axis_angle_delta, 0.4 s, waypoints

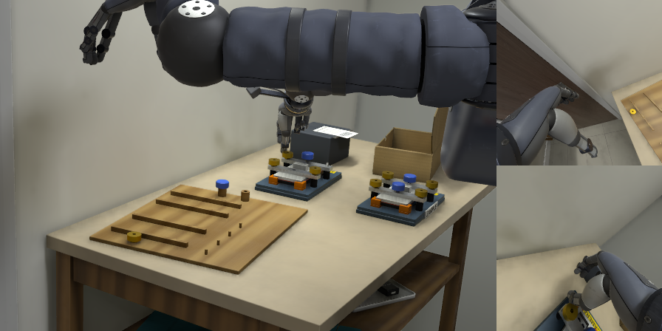R 536 -694 66, 6 -19 -98, 32 -93 20, 37, tips 18 22 124, 24 73 126, 7 74 125, -10 40 66, -21 39 59. L 612 -4 357, 0 0 -100, -100 0 0, 96, tips 15 12 123, 21 -106 124, 4 -106 125, -13 -107 122, -28 -104 102. Base. Camera 73 1142 578, 27 -92 -29, -95 -30 6

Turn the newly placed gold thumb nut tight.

right position: -2.4 2.5 0.0; rotation: -0.46 -0.89 0.01 0.2; gripper: 3.8; thumb: -0.3 -0.1 0.0; middle: 0.0 0.1 0.0; ring: 0.0 0.0 0.0; little: 0.0 0.0 0.0
left position: -0.1 0.0 0.1; rotation: -0.53 -0.84 0.09 0.1
base: 0.0 0.0 -0.1
